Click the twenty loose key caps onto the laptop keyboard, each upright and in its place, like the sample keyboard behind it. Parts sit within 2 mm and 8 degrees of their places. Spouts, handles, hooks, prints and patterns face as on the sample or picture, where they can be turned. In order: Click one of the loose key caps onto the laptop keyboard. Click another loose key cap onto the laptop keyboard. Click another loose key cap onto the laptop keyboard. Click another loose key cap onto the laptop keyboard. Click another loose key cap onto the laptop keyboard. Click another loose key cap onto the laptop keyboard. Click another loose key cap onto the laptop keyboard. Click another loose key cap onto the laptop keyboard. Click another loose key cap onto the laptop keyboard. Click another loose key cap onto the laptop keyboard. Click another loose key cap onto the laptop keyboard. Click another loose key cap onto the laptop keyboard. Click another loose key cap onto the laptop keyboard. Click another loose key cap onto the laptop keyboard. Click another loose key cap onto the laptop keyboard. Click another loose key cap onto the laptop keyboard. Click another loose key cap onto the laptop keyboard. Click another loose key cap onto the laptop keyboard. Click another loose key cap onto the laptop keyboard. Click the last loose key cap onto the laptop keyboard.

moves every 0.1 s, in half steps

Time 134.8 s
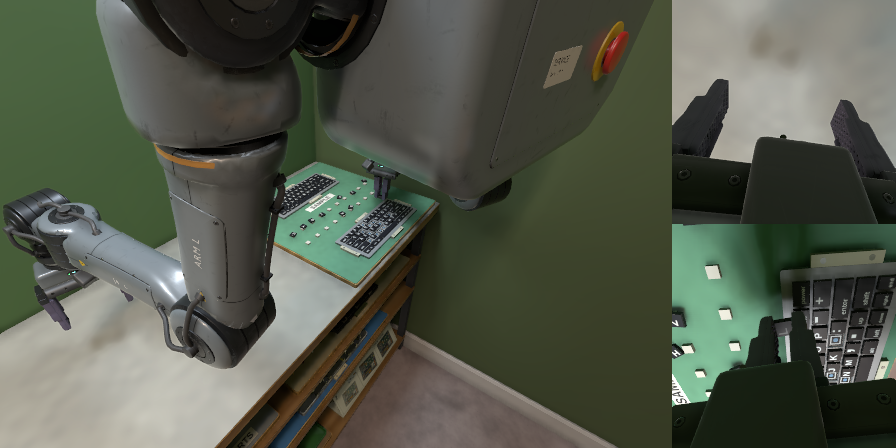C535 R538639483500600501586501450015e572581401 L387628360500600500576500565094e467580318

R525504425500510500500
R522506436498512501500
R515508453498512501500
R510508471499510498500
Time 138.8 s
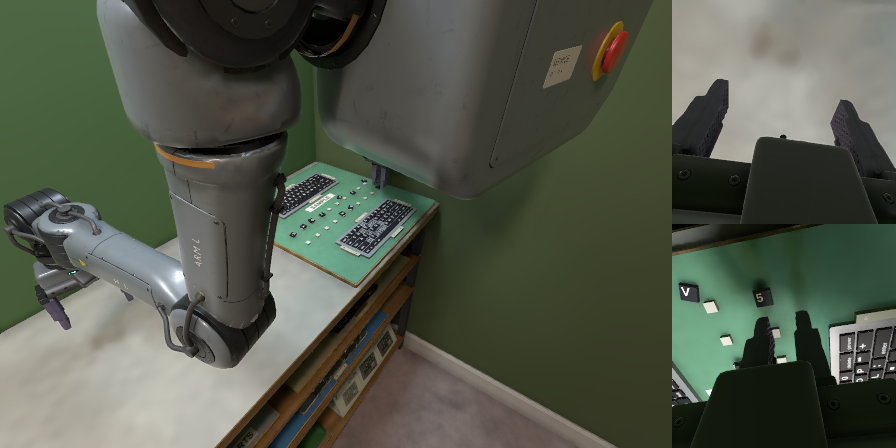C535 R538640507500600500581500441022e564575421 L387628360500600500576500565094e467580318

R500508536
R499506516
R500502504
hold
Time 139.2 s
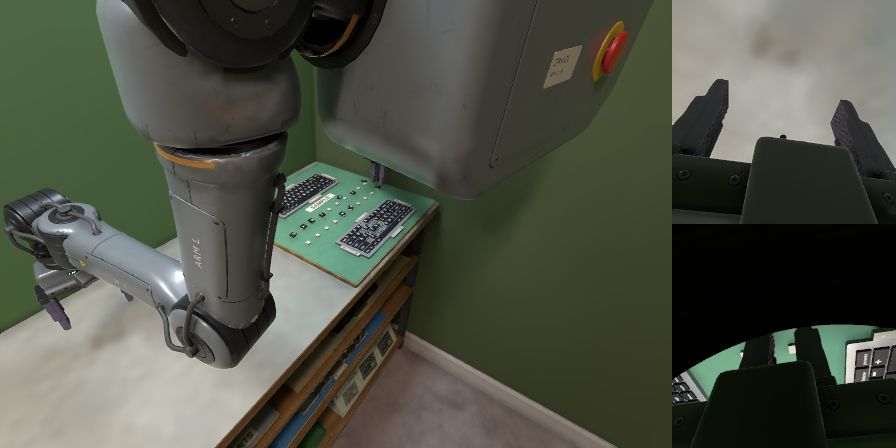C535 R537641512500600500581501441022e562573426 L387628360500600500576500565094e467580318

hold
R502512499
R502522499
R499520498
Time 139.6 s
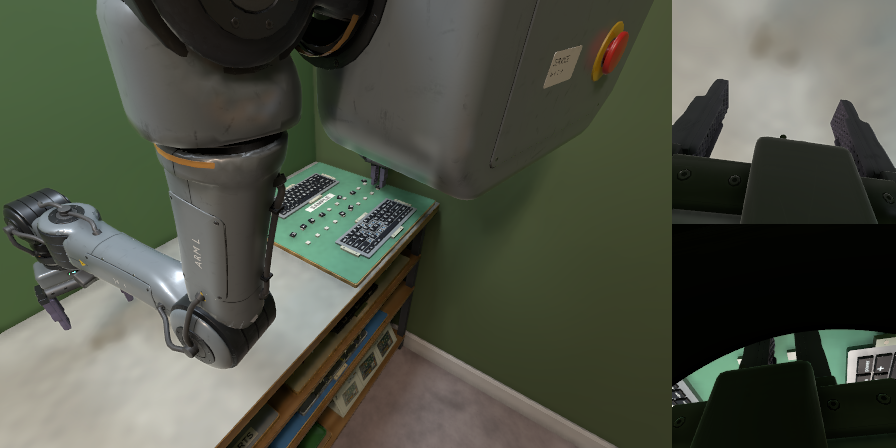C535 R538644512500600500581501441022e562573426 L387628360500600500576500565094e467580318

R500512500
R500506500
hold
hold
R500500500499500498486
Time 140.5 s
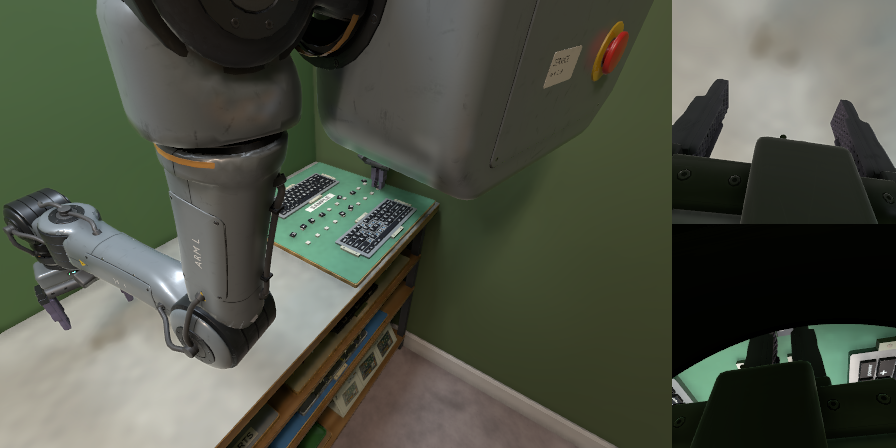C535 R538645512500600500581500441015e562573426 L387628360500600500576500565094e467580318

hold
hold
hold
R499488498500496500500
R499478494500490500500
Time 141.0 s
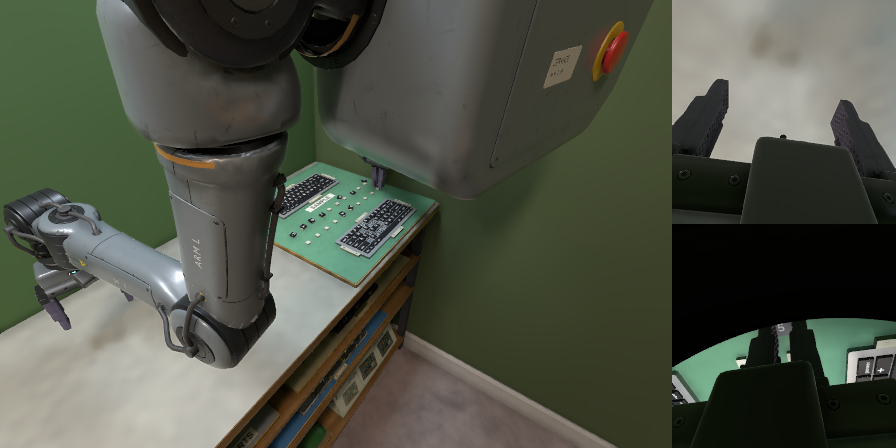C535 R537643511500600500582500443015e562573426 L387628360500600500576500565094e467580318

R493480477500480500500
R487486455500468500500
R478492433500462500500
R475494417498460501500
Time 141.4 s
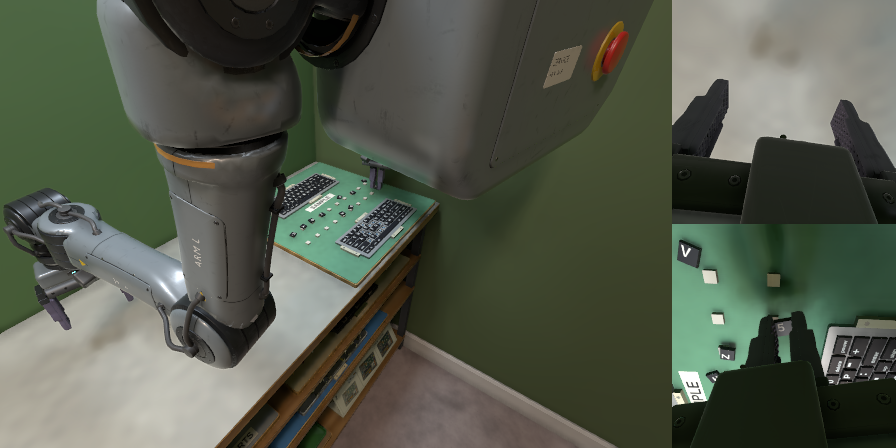C535 R534640500500600501594500465015e565577417 L387628360500600500576500565094e467580318

R471494410498460501500
R473496409500462500500
R473498409500462500500
R472500411498462501500
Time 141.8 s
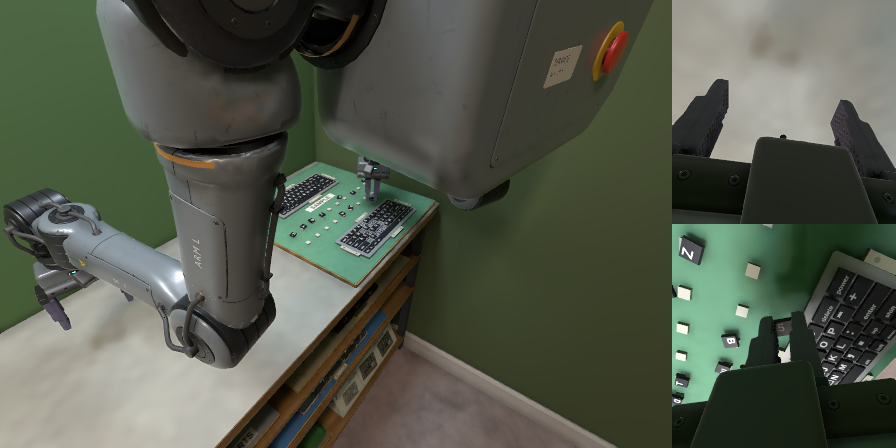C535 R528639480500600501600500494015e571581402 L387628360500600500576500565094e467580318

R472502411498462501500
R473504413500462500500
R475506418500462500500
R480506432498462501500
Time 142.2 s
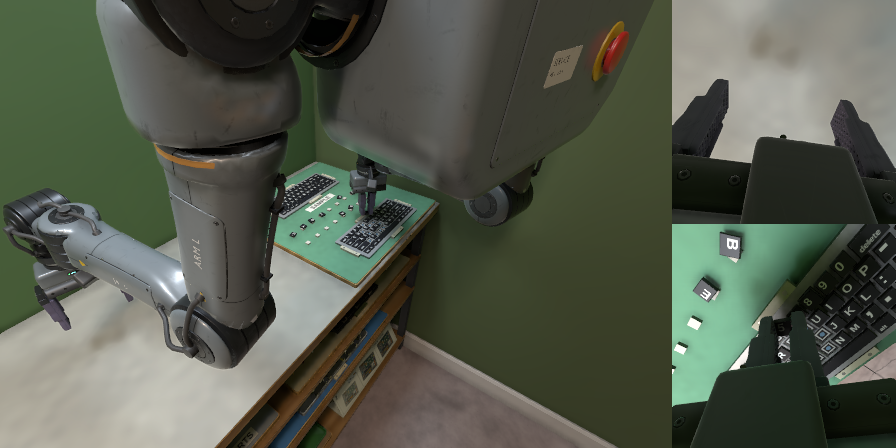C535 R523640461500600501597500523015e577582390 L387628360500600500576500565094e467580318

R483506453498462501500
R489506470500460500500
R496504487500450500500
R500502496500440500500
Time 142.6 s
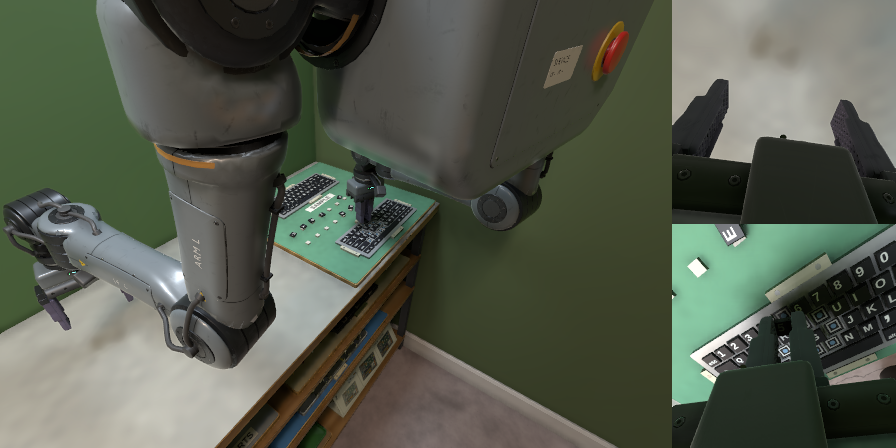C535 R521641456500600500583500556015e579581386 L387628360500600500576500565094e467580318

R500500500500436500500
R500500500500442500500
R501500502500464500500
hold
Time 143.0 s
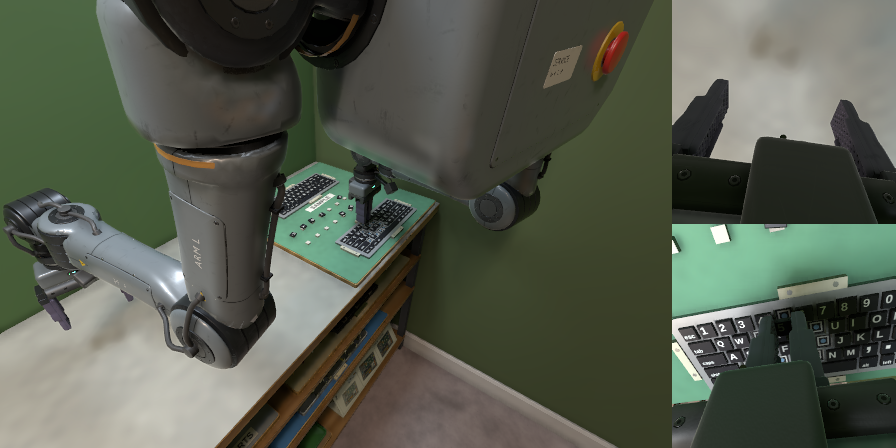C535 R521641456500600500559500581015e578581386 L387628360500600500576500565094e467580318

R500500500
hold
R500502500
R501510502
R499516503
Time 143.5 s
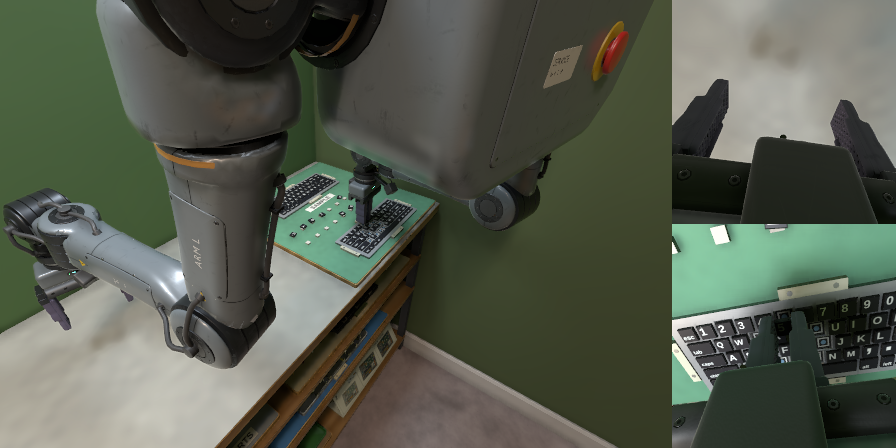C535 R521642456500600500559500580015e578581386 L387628360500600500576500565094e467580318

R498516501
R498512501500500500510
R500506500500500500507
hold
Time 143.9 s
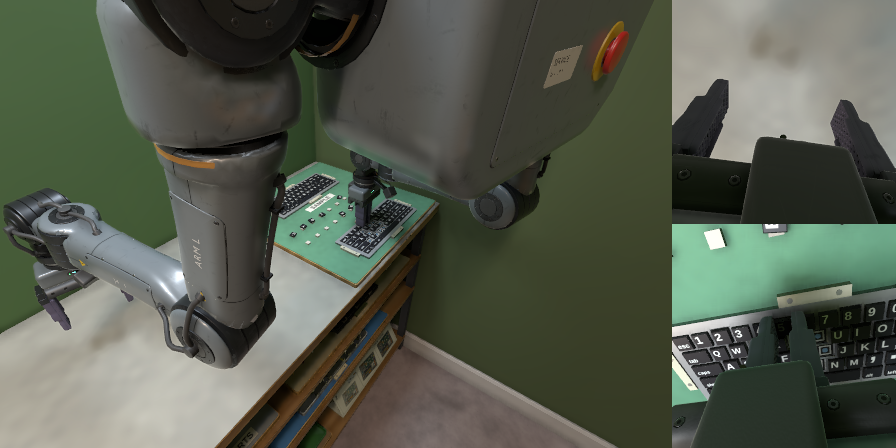C535 R521645456500600500559500580015e579581387 L387628360500600500576500565094e467580318

hold
hold
hold
hold
hold
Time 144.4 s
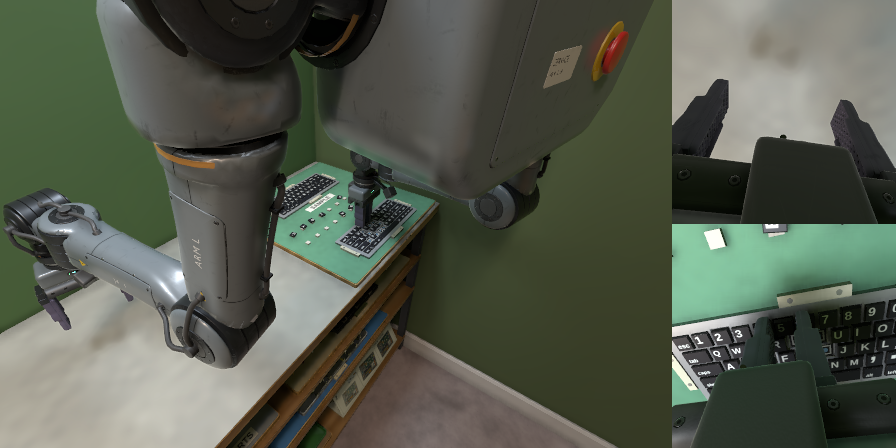C535 R521645456500600500559500580022e579581387 L387628360500600500576500565094e467580318

R501496502
R504492504
R510494511
R512500516
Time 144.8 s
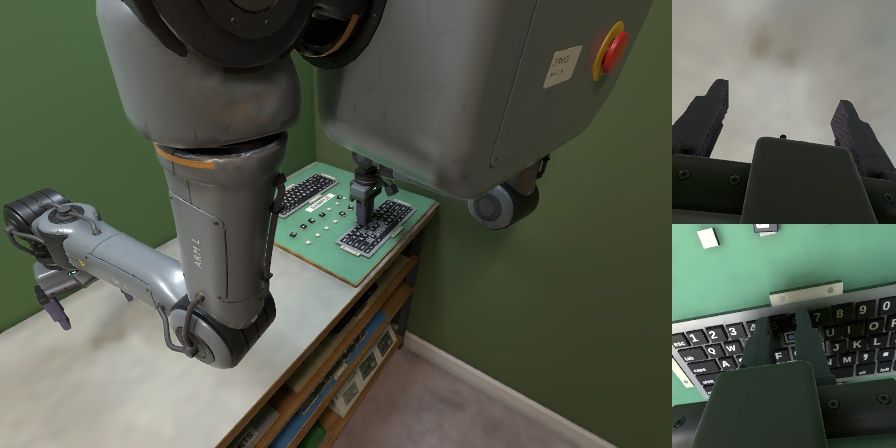C535 R522644457500600500559500580022e578582387 L387628360500600500576500565094e467580318

R509508513
R504516507
R501516502
R503520501
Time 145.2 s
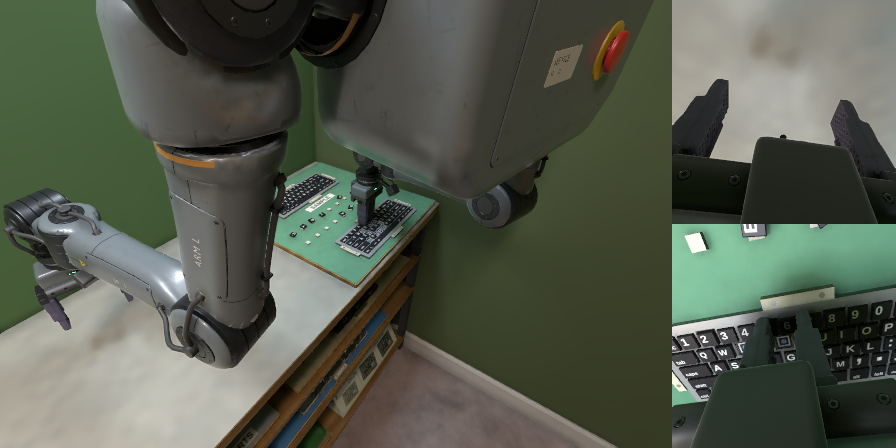C535 R523645459500600500559500580022e578581388 L387628360500600500576500565094e467580318

hold
hold
R501500502500498500500
R499482507500494500500
R488474526500488500500
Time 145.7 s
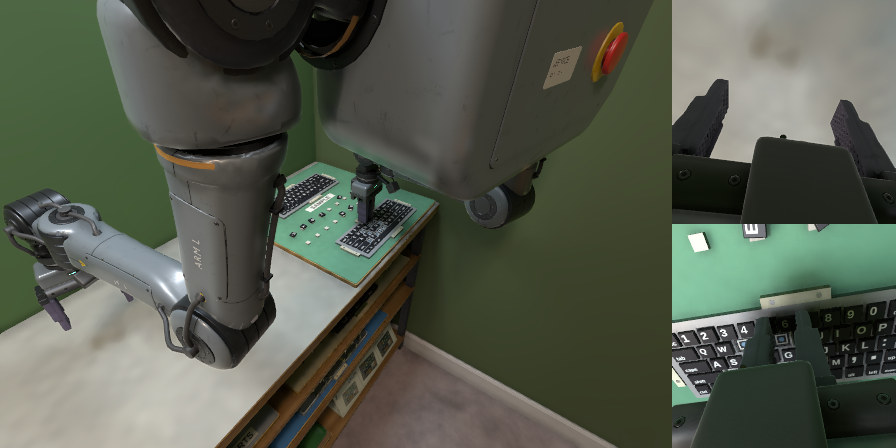C535 R522642460500600500557500582022e577582388 L387628360500600500576500565094e467580318

R474480546500482500500
R459488571500480500500
R452492588500480500500
R448496595502480499500
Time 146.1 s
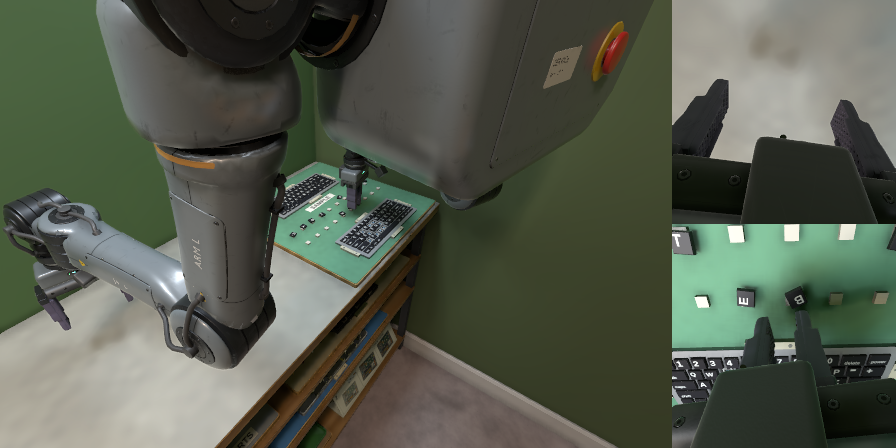C535 R513640476500600499544500590022e567581402 L387628360500600500576500565094e467580318

R449500592503478501500
R456504582501478502500
R463506570500480500500
R474508551500480500500
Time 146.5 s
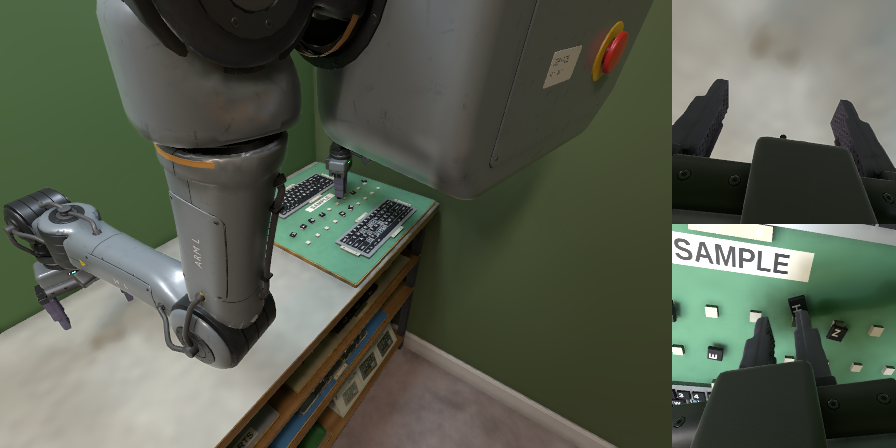C535 R504641493501600500529500596022e558574421 L387628360500600500576500565094e467580318

R483508533501482502500e488476548
R492506515501490502500e496486529
R498502505500496500500e499496507
hold
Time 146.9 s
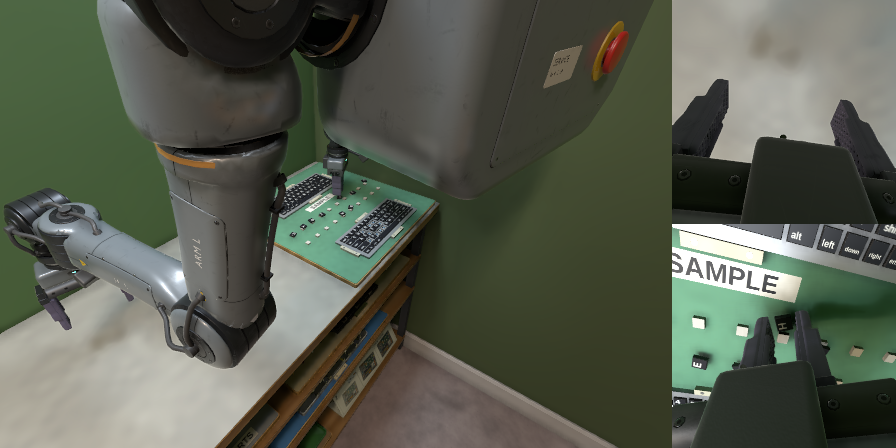C535 R502642496500600500522500598022e556571428 L387628360500600500576500565094e467580318

hold
hold
hold
R500512500
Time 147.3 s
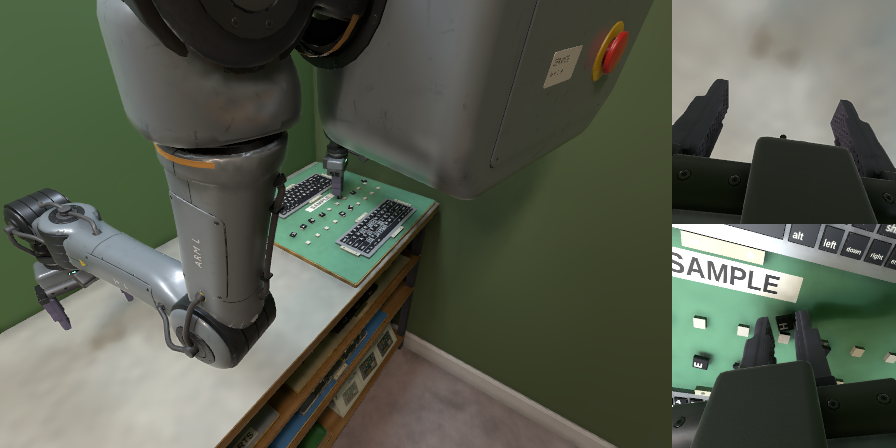C535 R502642496500600500522500598022e556571428 L387628360500600500576500565094e467580318

R500522500
R502520499
R502514499
hold
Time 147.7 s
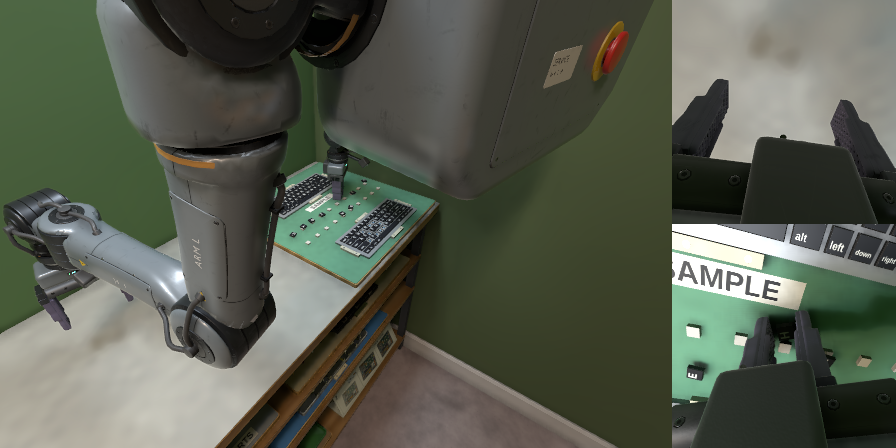C535 R503646496500600500522500598022e556570429 L387628360500600500576500565094e467580318

hold
R498500501500500500486
hold
R500500500
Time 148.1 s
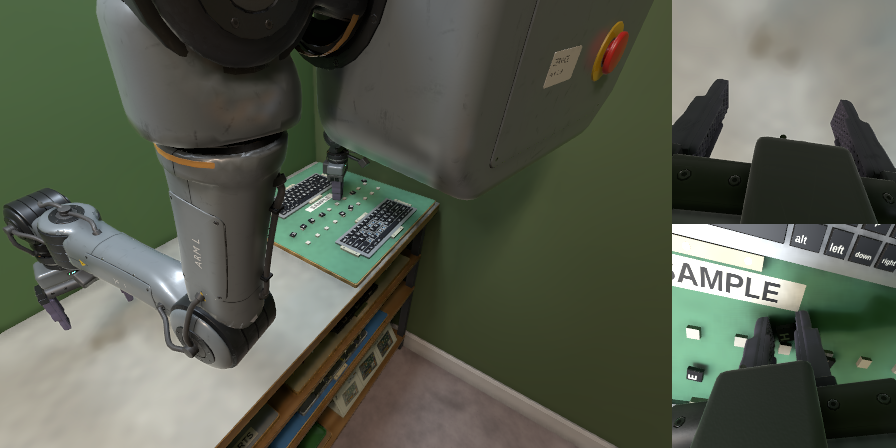C535 R502646496500600500522500598021e556570429 L387628360500600500576500565094e467580318

hold
hold
hold
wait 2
R502482499500504500500
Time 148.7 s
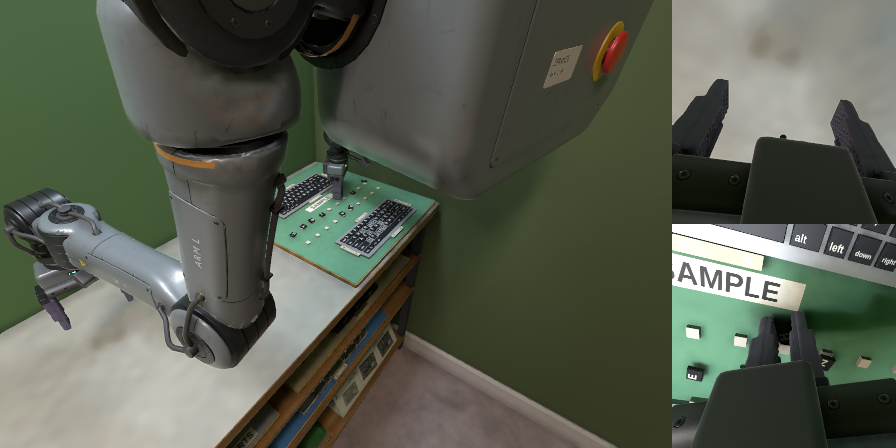C535 R503646496500600500522500597015e556570429 L387628360500600500576500565094e467580318

R504468496500510500500
R515472481500522500500
R529484463500534500500
R547492441500538500500
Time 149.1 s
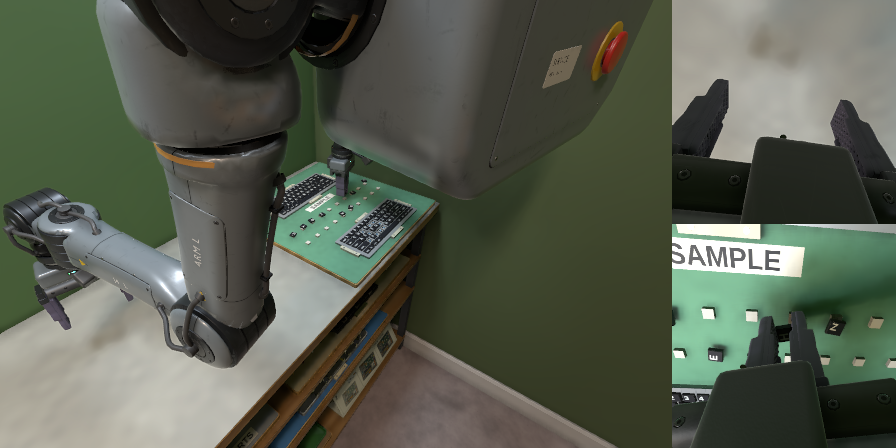C535 R507640491500600500541500591015e559574421 L387628360500600500576500565094e467580318

R559492429500538500500
R563494424500538500500
R563498424499540498500
R561500425499538498500
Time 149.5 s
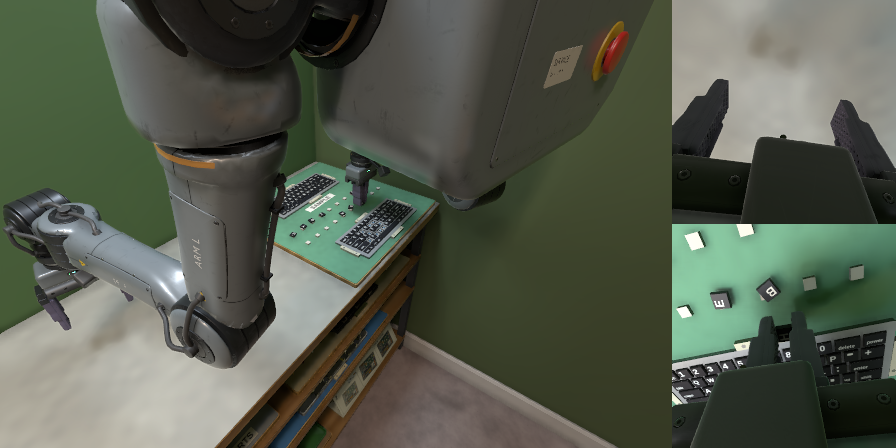C535 R521639474500600500566500575015e569581401 L387628360500600500576500565094e467580318

R560502428500538500500
R557504434500538500500
R548506443500538500500
R533508459500538500500
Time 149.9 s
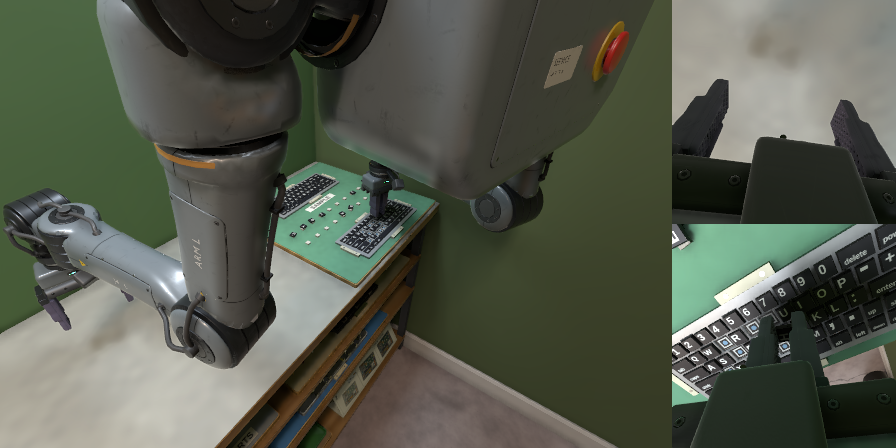C535 R533640461500600501585500553015e578581384 L387628360500600500576500565094e467580318

R521508474500542500500
R510506488498562501500
R503502496498582501500
R498500501499590498500
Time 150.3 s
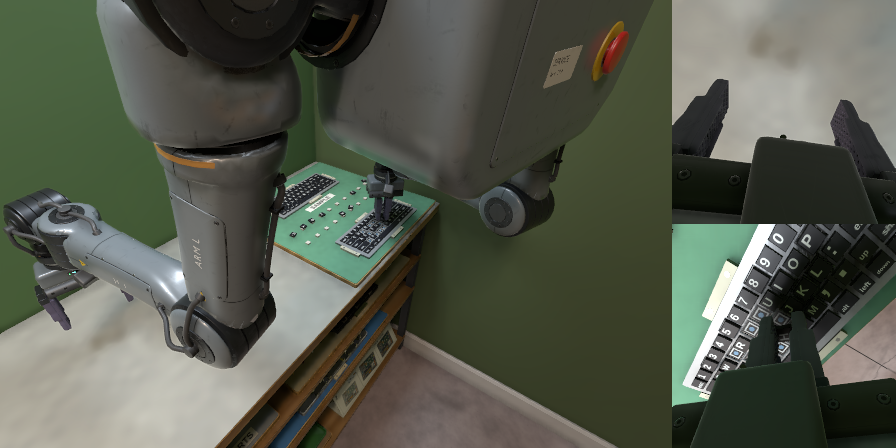C535 R534641458500600500600500504015e581581380 L387628360500600500576500565094e467580318

R500500500501590497500
R500500500500590500500
R500500500501586502500
R498500501500554500500
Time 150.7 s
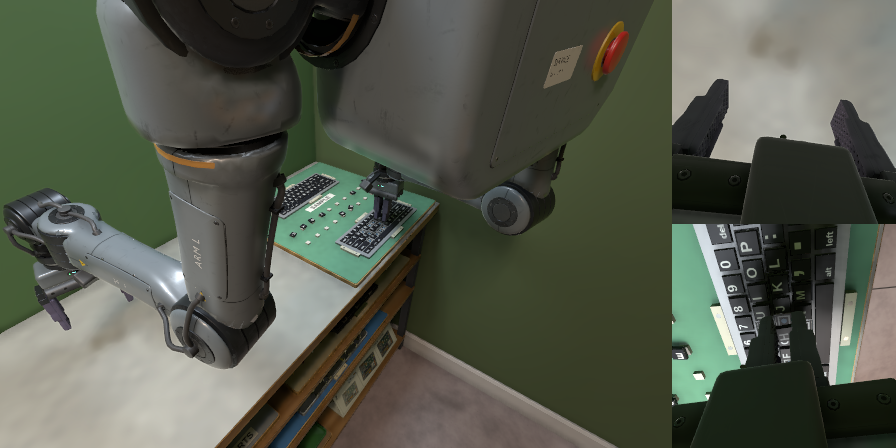C535 R534641458500600500582500443015e583581382 L387628360500600500576500565094e467580318

hold
hold
hold
R500510500500500500500
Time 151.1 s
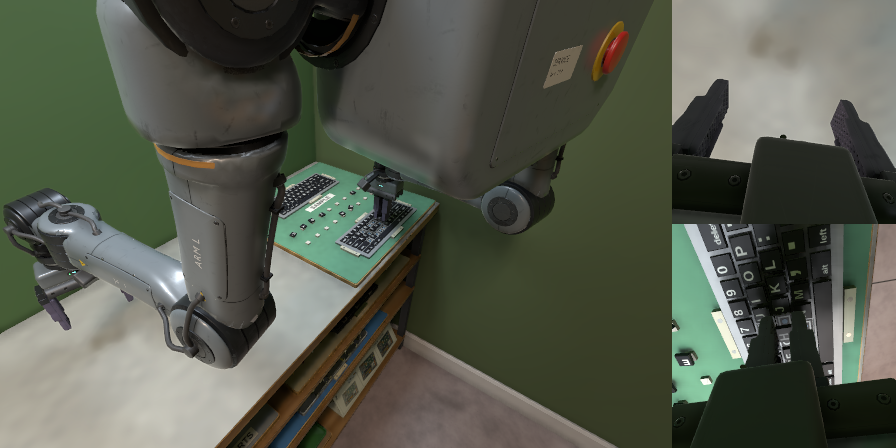C535 R534641458500600500581500441015e583581383 L387628360500600500576500565094e467580318

R500518500
R500516500
R500510500500500500510
R501506502500500500507
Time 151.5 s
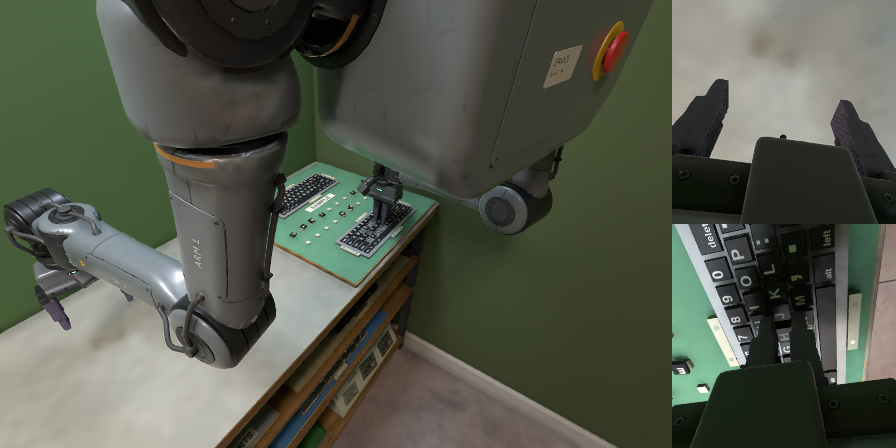C535 R534645458500600500581500441015e582581383 L387628360500600500576500565094e467580318

hold
hold
hold
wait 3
R498496501
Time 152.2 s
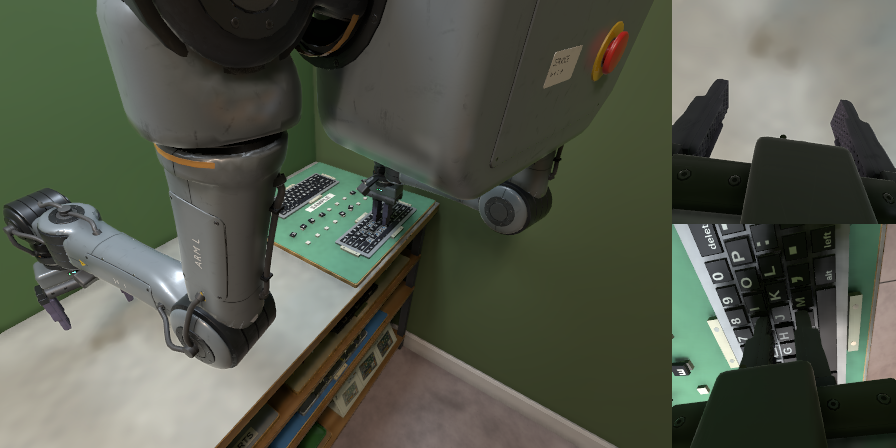C535 R534645458500600500581500441022e582581383 L387628360500600500576500565094e467580318

R495492503
R484494503
R476500505
R481508503
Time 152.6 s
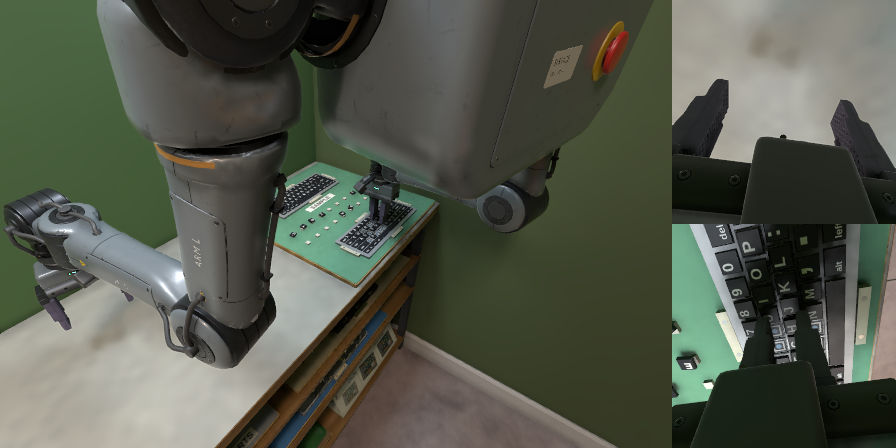C535 R531644459500600500581500441022e581581385 L387628360500600500576500565094e467580318

R492514502
R500518500
R500520500
hold
hold
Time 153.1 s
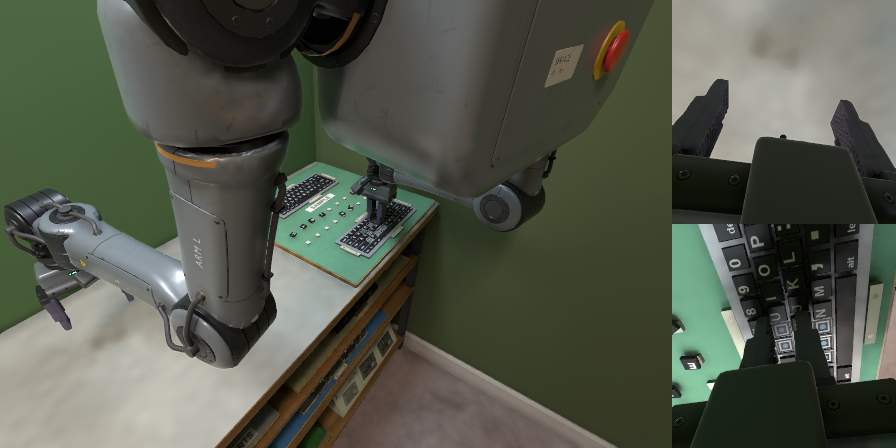C535 R530645459500600500581500441021e580581385 L388628360500600500576500565094e467580318

hold
R500500500500498500500
R496482502500494500500
R484474517500484500500
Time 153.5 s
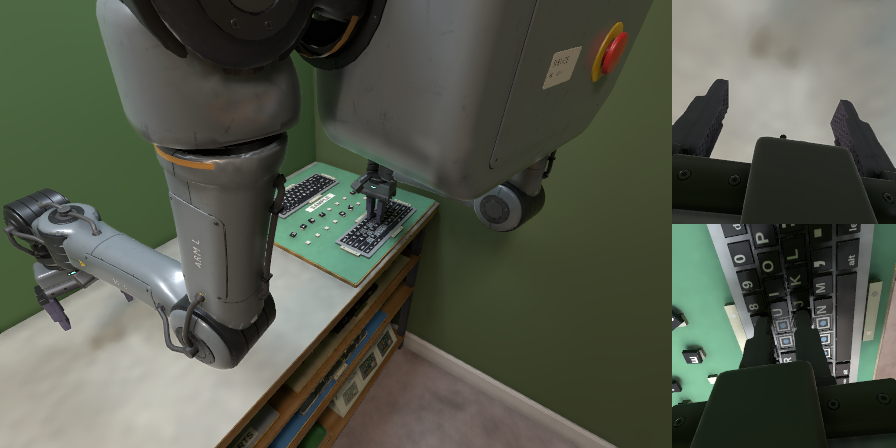C535 R530642460500600500583500444022e580581386 L387628360500600500576500565094e467580318

R470478535500476500500
R454484552501474502500
R443490561500474500500
R444496559500472500500
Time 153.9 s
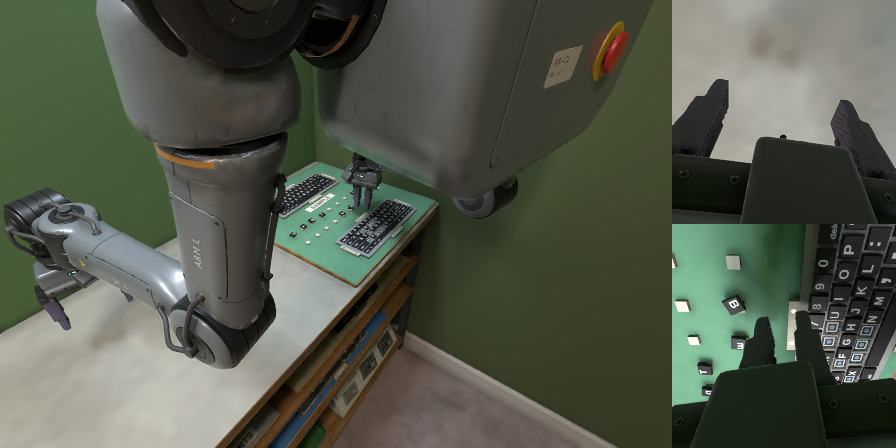C535 R519639471500600500592500461022e573581396 L387628360500600500576500565094e467580318

R454502552500472500500
R468508536500474500500
R478508524501476502500
R490506512501484502500
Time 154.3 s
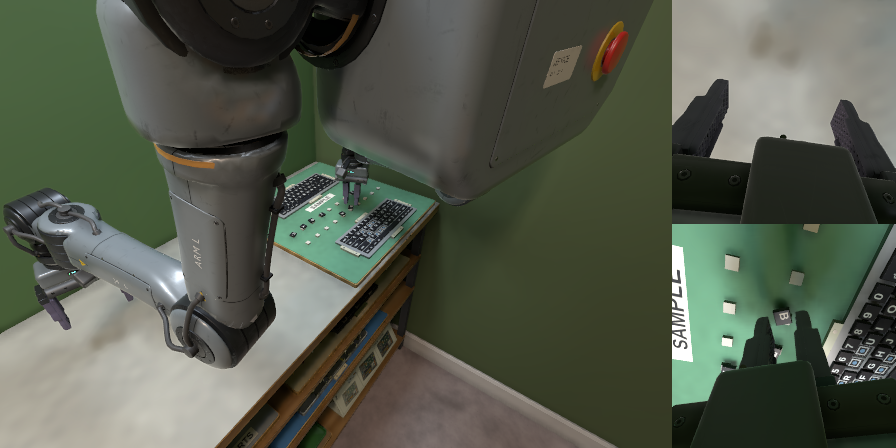C535 R513641479500600500598500479022e565580405 L387628360500600500576500565094e467580318

R496502502
hold
hold
R500512500
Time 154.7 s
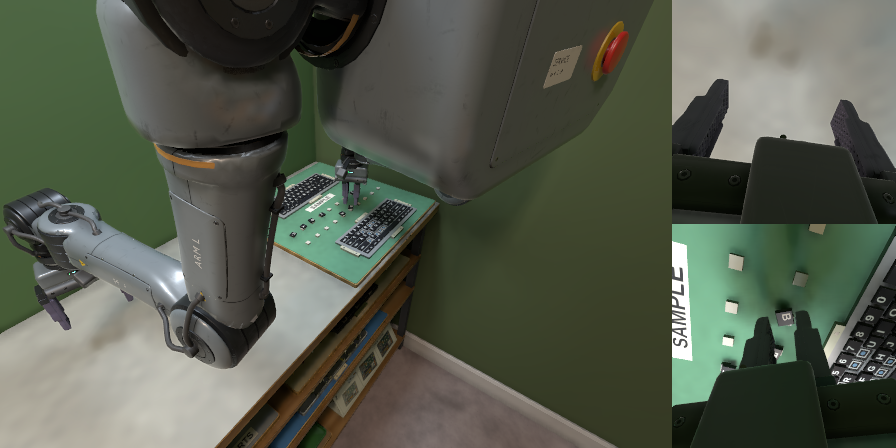C535 R512641479500600500598500481022e565580405 L387628360500600500576500565094e467580318

R502522499
R502520499
R500514500
hold
